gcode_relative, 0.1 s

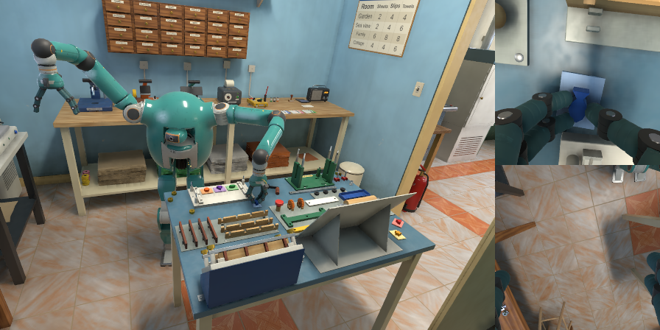R 373 -481 407, 0 0 -100, 0 100 0, 126, tips 0 -75 146, 12 74 147, -12 74 147. L 507 375 30, 0 2 -100, 26 -97 -2, 10, tips 0 16 145, 12 -13 147, -12 -10 146. Base. Camera 1636 63 805, -87 19 -45, 17 98 9

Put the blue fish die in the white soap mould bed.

T2 G91 G1 X-0.6 Y-1.4 Z17.0 A-0.2 B0.1 C0.7 S0.0
